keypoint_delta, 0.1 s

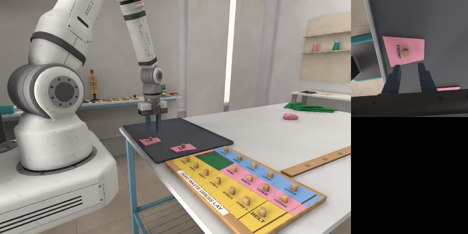R -92 256 755, 0 100 0, 88 0 48, 30. Base. Camera 318, 0 25 97, 100 0 0

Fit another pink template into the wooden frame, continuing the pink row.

R486512514499500501500501501 B500500500
